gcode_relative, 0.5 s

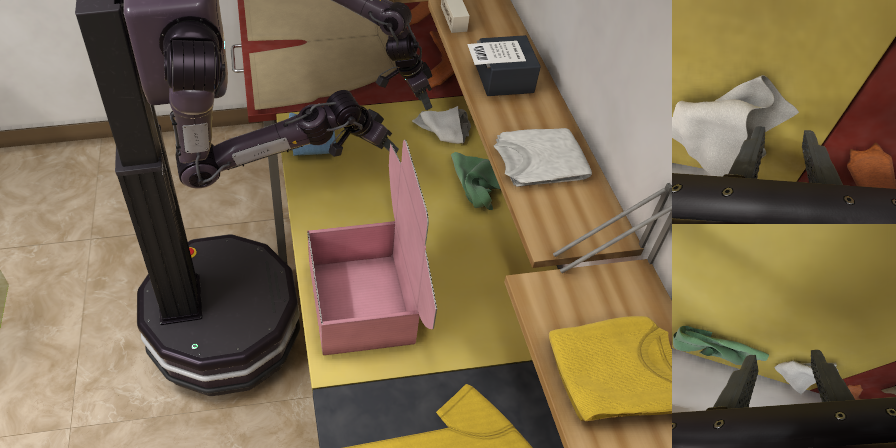R 502 -117 130, 54 21 -82, -54 83 -15, 54. L 676 127 52, 38 1 -93, -13 99 -4, 38. Base. Camera 153 -1455 1397, 11 65 -75, 98 -17 -1

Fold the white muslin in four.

T1 G91 G1 X-8.9 Y-2.5 Z1.1 A0.4 B-0.9 C2.0 S53.8
T2 G91 G1 X1.6 Y-0.5 Z-5.9
